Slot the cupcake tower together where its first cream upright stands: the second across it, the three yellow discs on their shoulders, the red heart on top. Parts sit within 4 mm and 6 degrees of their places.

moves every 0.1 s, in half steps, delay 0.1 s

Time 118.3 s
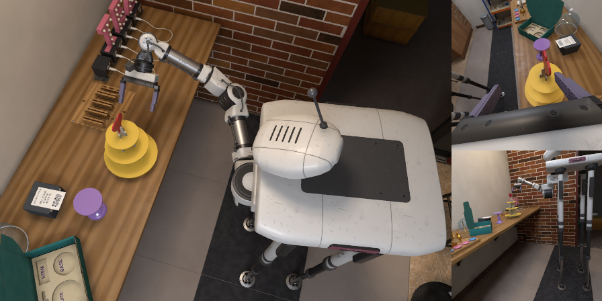C565 R428788424480565427404500527110e517789438

done
